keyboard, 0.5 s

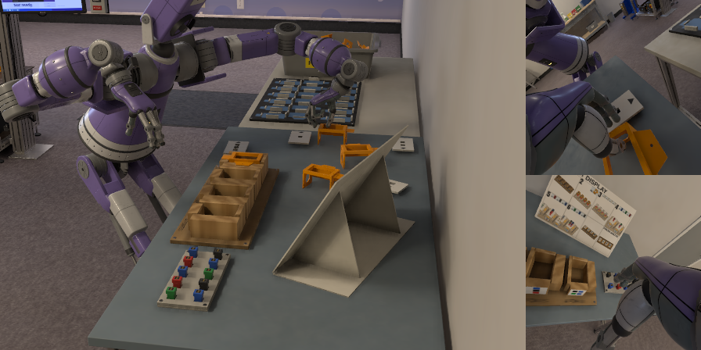R -297 596 1648, 0 100 0, 76 0 -65, 96, tips 15 -12 123, 21 106 124, 4 106 125, -13 107 122. L 198 775 2272, 0 100 0, 97 0 -23, 28, tips 15 -25 125, 24 -68 125, 6 -69 126, -10 -40 66. Base. Camera 843, 0 39 92, 100 0 0

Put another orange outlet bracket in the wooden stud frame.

L> f6 x4 thumb 0 -4 0 index 0 2 0 middle 0 3 0
